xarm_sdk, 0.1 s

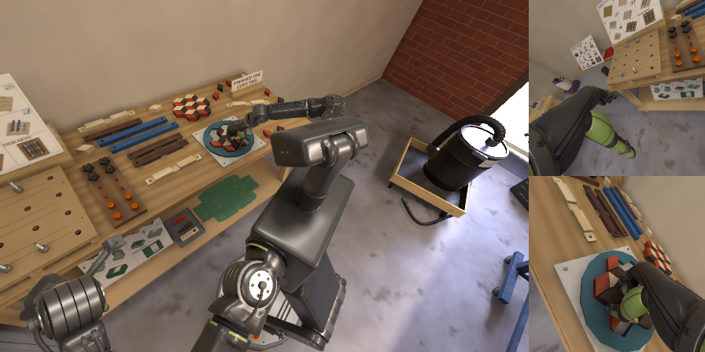R 465 -347 55, -2 -2 -100, 97 24 -2, 17, tips 15 24 124, 15 68 125, 7 45 63, -11 42 56, -22 42 51. L 332 428 284, 1 1 -100, -97 -26 -1, 96, tips 15 12 123, 21 -106 124, 4 -106 125, -13 -107 122, -28 -104 102. Base. Camera 11 356 889, 22 -58 -79, -85 -51 14
right.set_servo_cartesian([465.2, -347.0, 54.7, -178.9, 0.6, 103.9])
right.set_gripper_position(153)
right.move_thumb(15.2, 24.0, 124.2)
right.move_index(15.0, 67.8, 125.3)
right.move_middle(6.6, 44.8, 62.6)
right.move_ring(-10.5, 42.4, 56.0)
right.move_little(-22.2, 42.1, 50.8)
left.set_servo_cartesian([331.7, 427.7, 284.0, -179.6, 0.2, -75.2])
left.set_gripper_position(850)
left.move_thumb(15.1, 12.0, 123.1)
left.move_index(21.1, -105.6, 124.2)
left.move_middle(4.0, -106.2, 125.3)
left.move_ring(-12.6, -106.9, 121.5)
left.move_little(-28.1, -104.4, 102.2)
base.move(0.0, 0.0, 0.0)

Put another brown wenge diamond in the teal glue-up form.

right.set_servo_cartesian([465.2, -346.9, 55.0, -178.9, 0.7, 103.9])
right.set_gripper_position(20)
right.move_thumb(15.2, 31.0, 123.2)
right.move_index(16.0, 60.8, 124.3)
right.move_middle(6.6, 44.8, 62.5)
right.move_ring(-10.7, 42.6, 55.9)
right.move_little(-21.8, 42.1, 50.6)
left.set_servo_cartesian([331.6, 427.6, 284.1, -179.6, 0.1, -75.2])
